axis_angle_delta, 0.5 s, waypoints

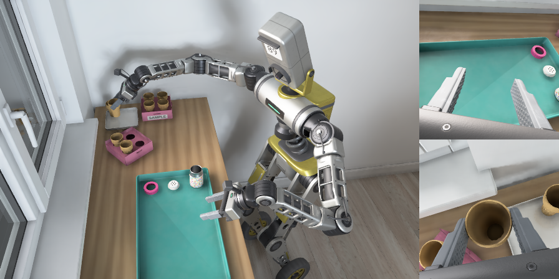R 602 -535 173, 64 -31 -70, -43 -90 1, 53. L 534 239 222, 62 -55 -56, -66 -75 0, 60. Base. Camera 881 898 1147, -36 -67 -65, -88 48 0

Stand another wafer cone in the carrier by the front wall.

right position: -2.1 10.0 -2.2; rotation: 0.08 0.11 0.99 3.5; gripper: 5.2
left position: 0.0 0.0 0.0; rotation: 0.62 -0.53 -0.58 0.6
base: 0.0 0.0 0.0
